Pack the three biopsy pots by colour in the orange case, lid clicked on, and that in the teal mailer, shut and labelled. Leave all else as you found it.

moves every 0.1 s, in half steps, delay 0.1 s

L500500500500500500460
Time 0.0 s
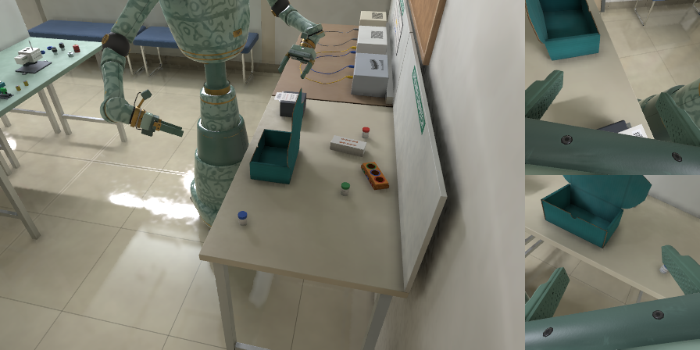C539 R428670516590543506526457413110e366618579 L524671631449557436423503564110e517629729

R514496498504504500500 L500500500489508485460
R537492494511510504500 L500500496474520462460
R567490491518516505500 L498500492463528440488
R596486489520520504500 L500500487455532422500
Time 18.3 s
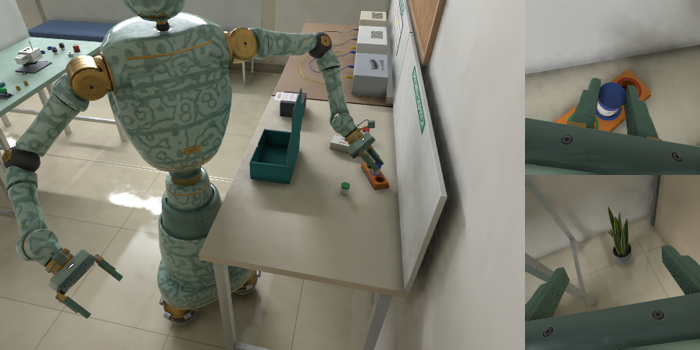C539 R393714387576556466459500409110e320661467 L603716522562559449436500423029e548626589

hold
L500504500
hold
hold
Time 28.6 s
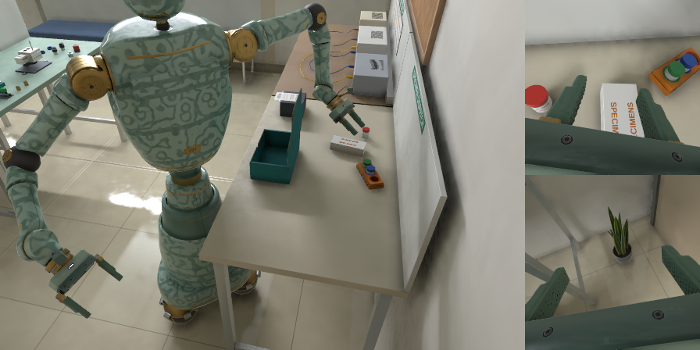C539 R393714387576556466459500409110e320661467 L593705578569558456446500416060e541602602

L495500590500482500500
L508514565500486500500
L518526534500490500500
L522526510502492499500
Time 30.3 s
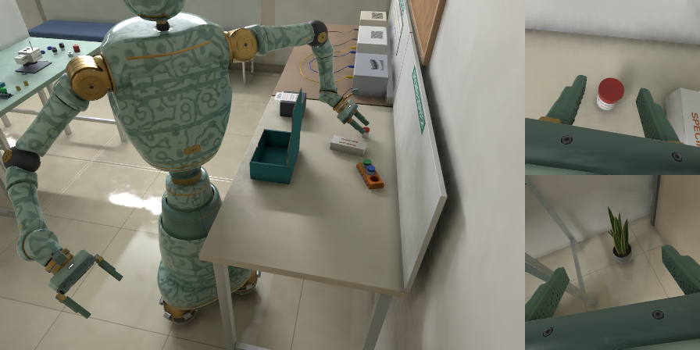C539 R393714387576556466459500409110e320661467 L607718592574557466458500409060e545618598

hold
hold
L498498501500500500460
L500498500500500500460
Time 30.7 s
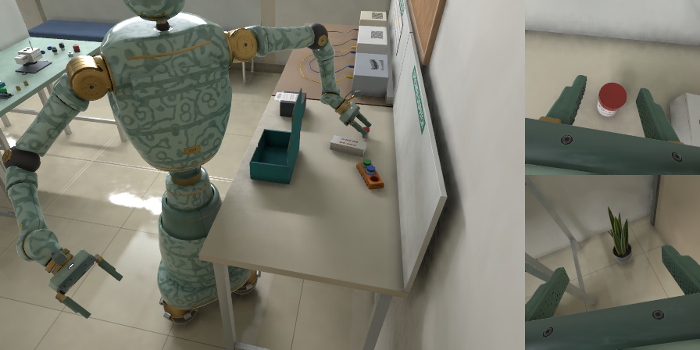C539 R393714387576556466459500409110e320661467 L608719592574557466458500409039e545619597

L500500500500500500461
hold
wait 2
L499472498500502500500
L497444495500504500500
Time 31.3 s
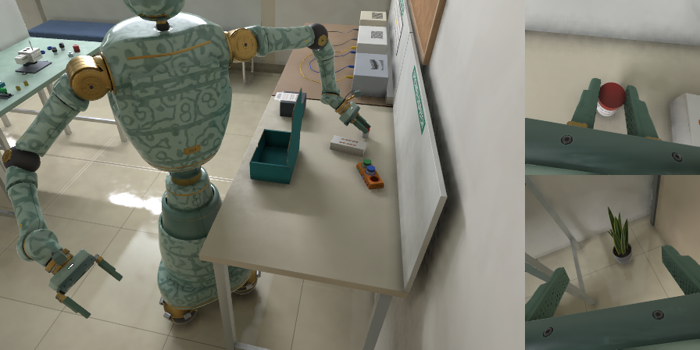C539 R393715387576556466459500409110e320661467 L608718592574557465458500409029e545617598

L491426476500512500500
L486426449498520501500
L477448416497528499500
L469472389499534498500
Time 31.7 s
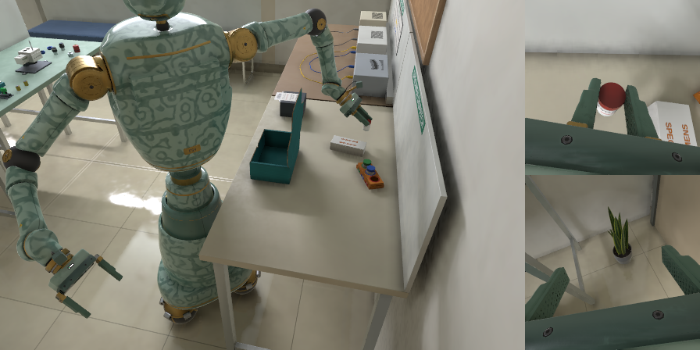C539 R393714387576556466459500409110e320661467 L606704585571557458449500414029e542603602

L466488373499538498500
L464494369498540501500
L456496371498540501500
L451496375500536500500
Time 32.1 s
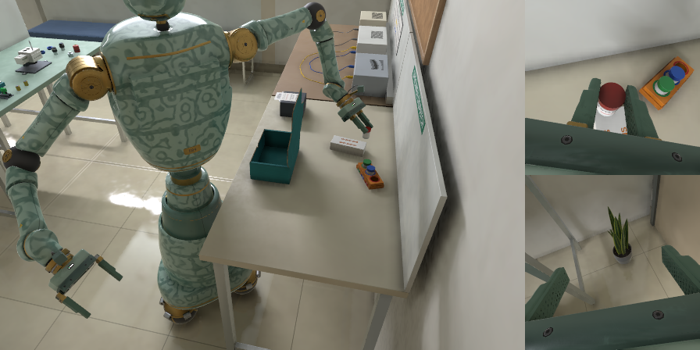C539 R393715387576556466459500409110e320661467 L598701558557557441428499430029e542602601

L454502380500534500500
L463512391501530502500
L483516415500522500500
L499516445500512500500
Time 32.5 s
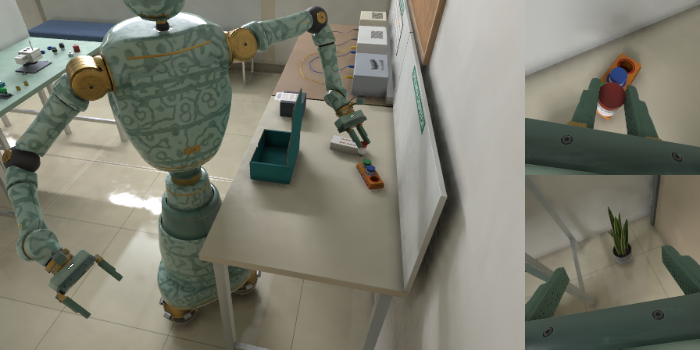C539 R393715387576556466459500409110e320661467 L590703534542557429414499449029e544608598

L504510474
hold
hold
hold
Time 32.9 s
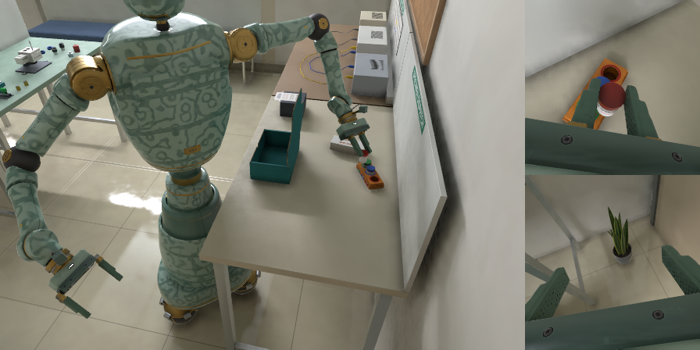C539 R393714387576556466459500409110e320661467 L590704529539557428412499452029e545610597

hold
L507500486
L517500470
L525502453
L530504445
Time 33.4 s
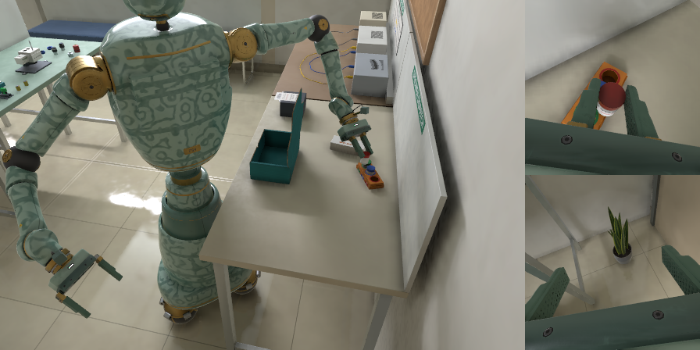C539 R393714387576556466459500409110e320661467 L593705524539557428412499452029e546614595

L531502442
L528504450
L518514467
L509524485
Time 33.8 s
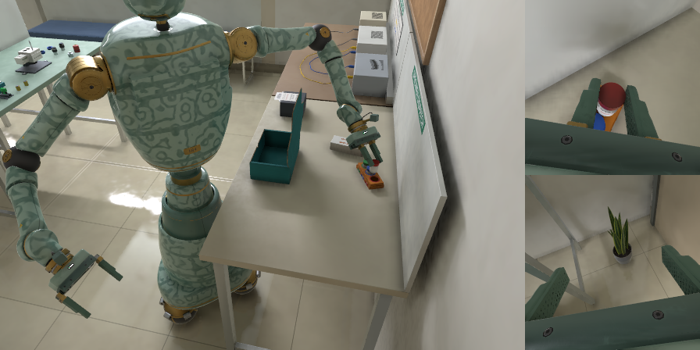C539 R393715387576556466459500409110e320661467 L598706513539557428412499452029e548621591

L503528497
L500532500
L501530502
L500528500
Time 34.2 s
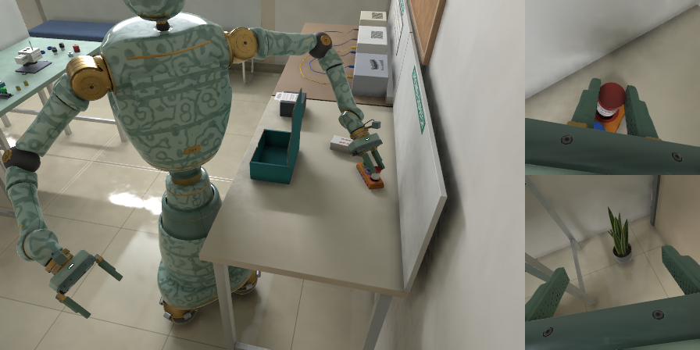C539 R393714387576556466459500409110e320661467 L599713512539557428412499452029e548626588

L498526501
L501522502
L501512502
L500504500
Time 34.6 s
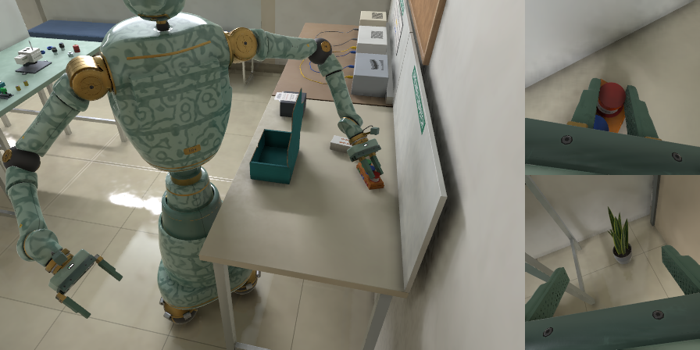C539 R393714387576556466459500409110e320661467 L599718512539557428412499452029e548630587

hold
hold
L498500501500502500510
hold
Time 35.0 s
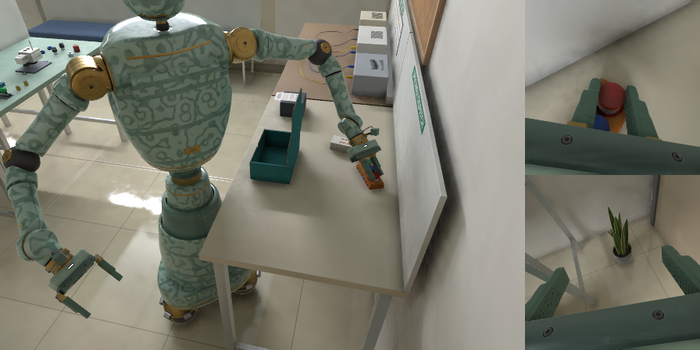C539 R393715387576556466459500409110e320661467 L599718512539557428412499452029e548630587

hold
hold
L498488505500498500540
L493466514501498502540
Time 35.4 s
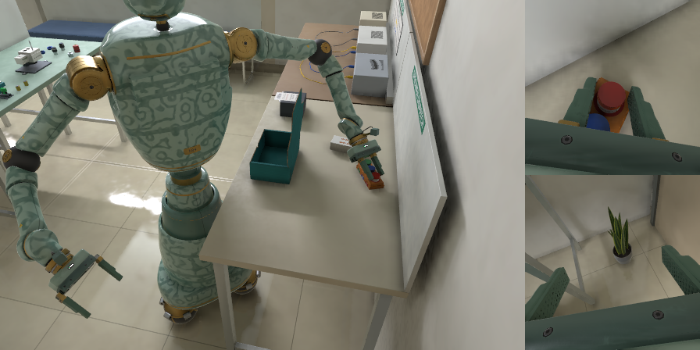C539 R393714387576556466459500409110e320661467 L599718512539557428412499452053e548629587

L486446531503496503517
L479434554509492505500
L472448579515486509500
L468476603519482513500
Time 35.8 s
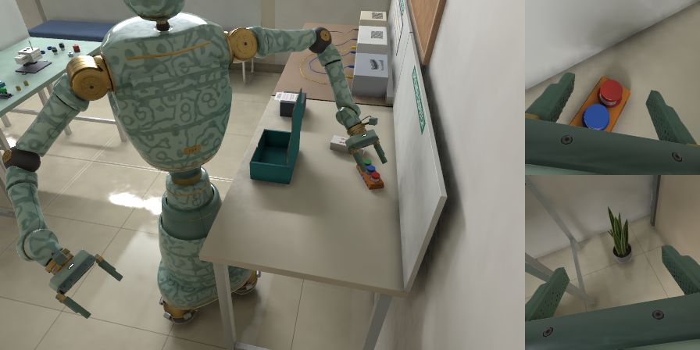C539 R393714387576556466459500409110e320661467 L596706521541561433415499448085e546613595

L467500619523476516500e481432526
L469512624524468520500
L469510620524460524500
L466502613525456526500
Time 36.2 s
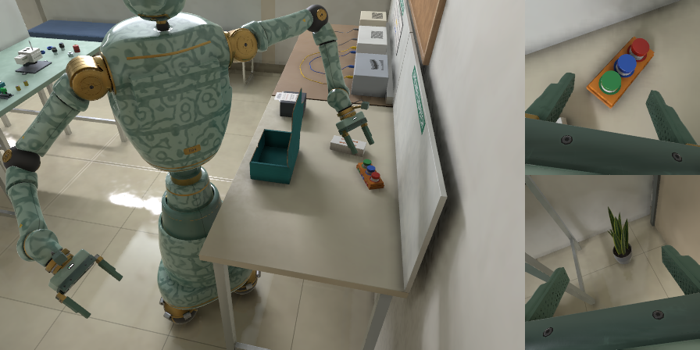C539 R393714387576556466459500409110e320661467 L589706545544576453427499431085e543598598

L465492602522456525500
L469490585517460523500
L483498559511466519500
L502512528509476514500
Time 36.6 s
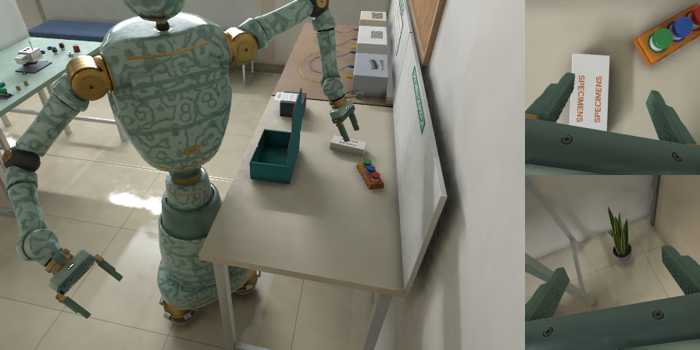C539 R393715387576556466459500409110e320661467 L582705565540589477451500413085e543587593

L510518508506486508500
L505510502503494505500
hold
hold
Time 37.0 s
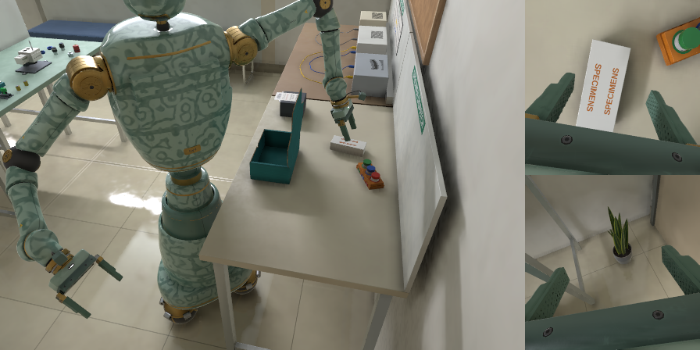C539 R393715387576556466459500409110e320661467 L584707567537592484460500409085e545588589

hold
L503518503
L505538506
L503550507
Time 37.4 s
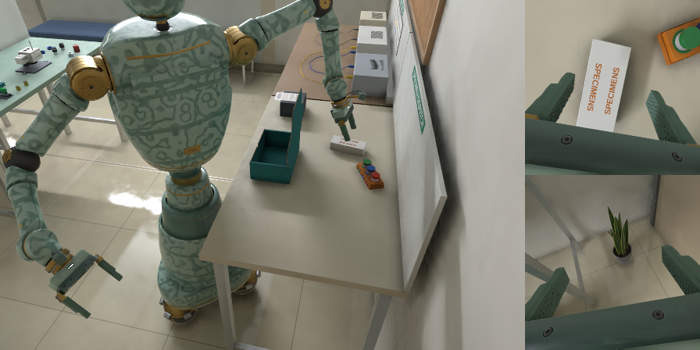C539 R393715387576556466459500409110e320661467 L584710567537592484459500409085e546591590

L503552507
L502550508
L501544506
L502536504501500497500
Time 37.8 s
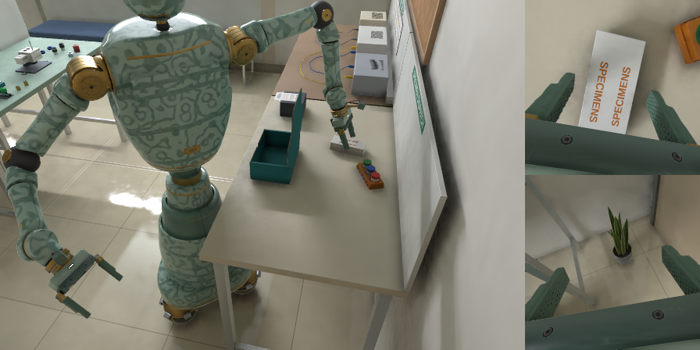C539 R393714387576556466459500409110e320661467 L584721569536592483459500409085e547602591

L502528504
L501514502
hold
hold
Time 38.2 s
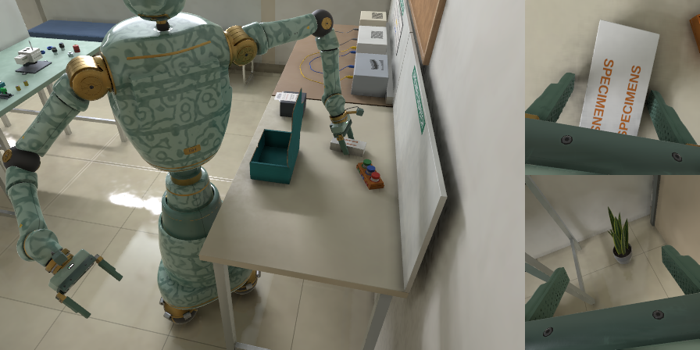C539 R393714387576556466459500409110e320661467 L585726569537591484459500409085e547606592

L498500501500500500460
L498500501500500500460
L500500500500500500460
L500498500500500500460
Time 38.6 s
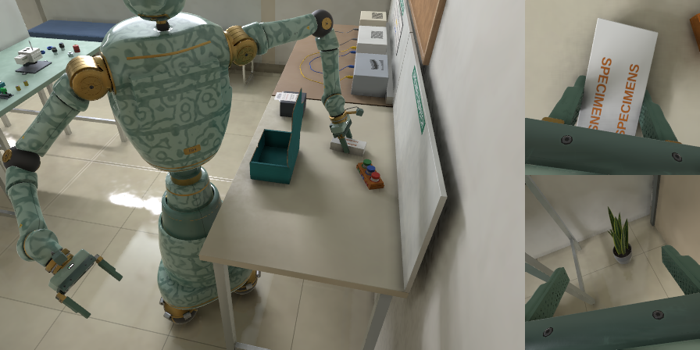C539 R393714387576556466459500409110e320661467 L585726569537591484459500409057e547606592

L500498500500500500490
L500498500500500500490
L500500500500500500490
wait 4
L500472500500502500500
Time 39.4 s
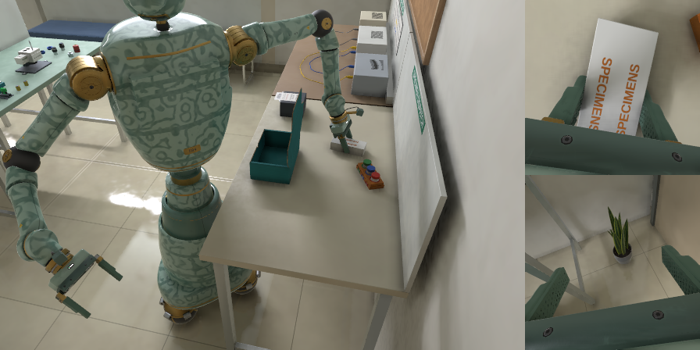C539 R393714387576556466459500409110e320661467 L585726569537591484459500409057e548606592

L499444498499506498500
L496422491496516495500
L491418484494530492500
L487440471491542486500
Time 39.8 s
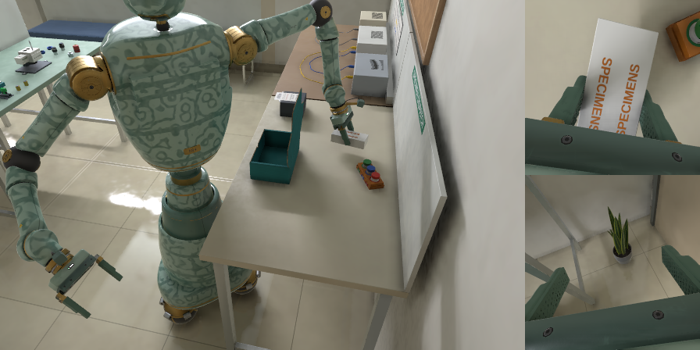C539 R393715387576556466459500409110e320661467 L584711567538589477448500414057e544593594

L487472458489548485500
L492496444489548490500
L498506439492542493500
L500510434496540495500
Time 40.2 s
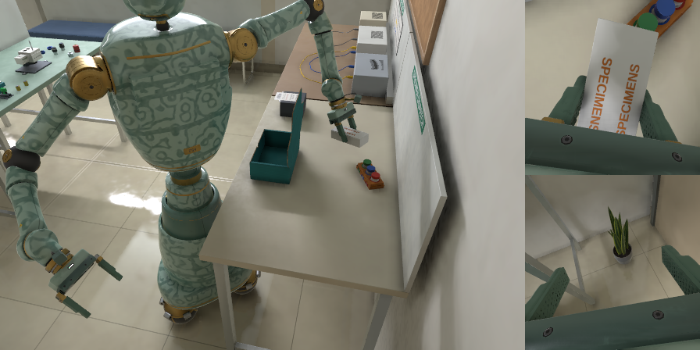C539 R393714387576556466459500409110e320661467 L582708557535584458423500436057e540597603

L501510416499544498500
L503508395503548501500
L499502384509546505500
L491498385513538505500
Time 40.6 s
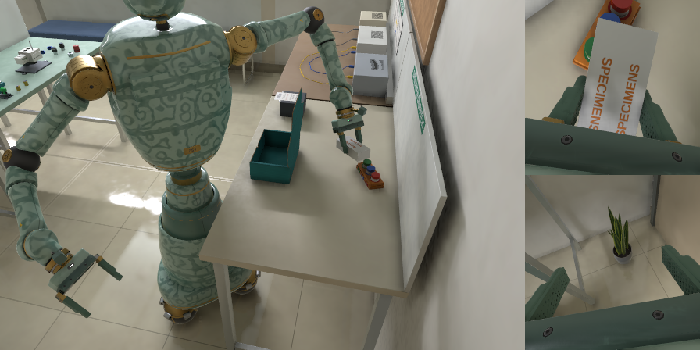C539 R393714387576556466459500409110e320661467 L582710536518585451406500465057e543608601

L480496404516526506500
L476492428515516504500
L490500458512512501500
L505510482507510501500
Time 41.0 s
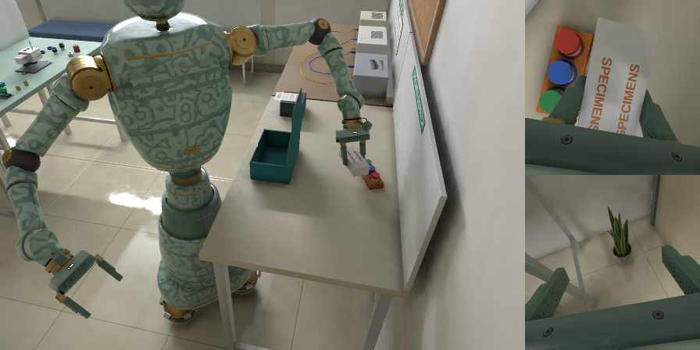C539 R393714387576556466459500409110e320661467 L578710520509591459402500480057e547615593

L508508494503508501500
hold
hold
hold
